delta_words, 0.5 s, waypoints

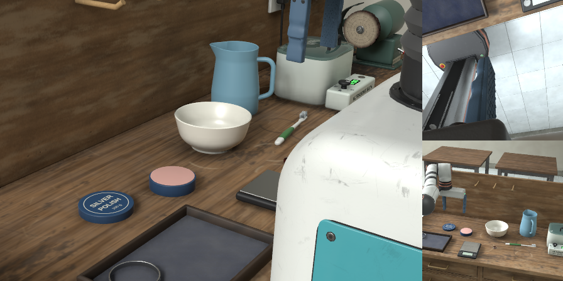R 119 206 805, -3 100 0, 54 1 84, 96. Camera 492, 1 38 92, 100 -3 0

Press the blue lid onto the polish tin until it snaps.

R left 61 down 76 away 105 tipaway 7 ccw 7 tipleft 19
